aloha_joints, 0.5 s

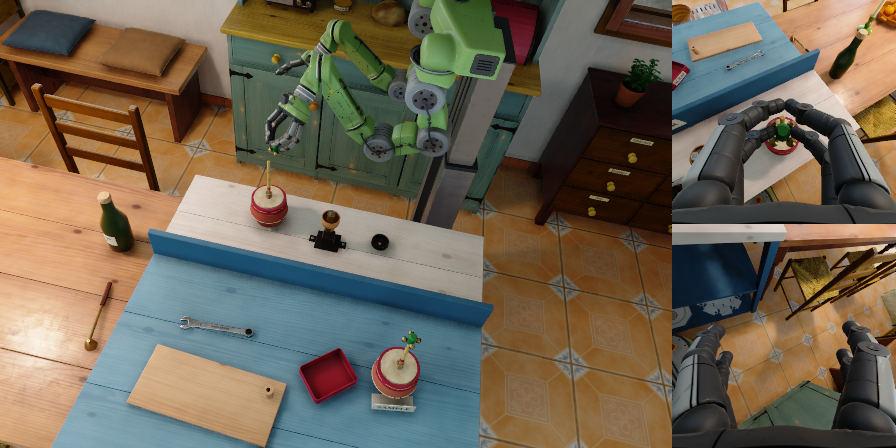R joints 6 -28 53 104 64 -115 64, 504 -134 191, 55 37 -74, 81 -45 38, 126, tips 18 -74 147, 18 74 147, -18 74 147, -18 -74 147. L joints -5 -21 74 92 84 139 -111, 492 323 326, 43 60 -67, 81 -58 0, 0, tips 18 7 146, 18 -6 146, -18 -17 146, -18 15 146. Torso joints 755. Base. Camera 283 1423 1363, 0 -63 -78, -99 -11 9
[-0.086, -0.371, 1.284, 1.597, 1.468, 2.434, -1.939, 0.00, 0.018, 0.007, 0.146, 0.018, -0.006, 0.146, -0.018, -0.017, 0.146, -0.018, 0.015, 0.146, 0.107, -0.486, 0.918, 1.819, 1.113, -2.011, 1.115, 1.00, 0.018, -0.074, 0.147, 0.018, 0.074, 0.147, -0.018, 0.074, 0.147, -0.018, -0.074, 0.147, 0.755, 0.000, 0.000, 0.000]

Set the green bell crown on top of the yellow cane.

[-0.080, -0.366, 1.274, 1.599, 1.479, 2.424, -1.934, 0.00, 0.018, 0.005, 0.145, 0.018, -0.004, 0.145, -0.018, -0.013, 0.145, -0.018, 0.011, 0.145, 0.106, -0.486, 0.918, 1.819, 1.113, -2.011, 1.115, 1.00, 0.018, -0.074, 0.147, 0.018, 0.074, 0.147, -0.018, 0.074, 0.147, -0.018, -0.074, 0.147, 0.755, 0.000, 0.000, 0.000]
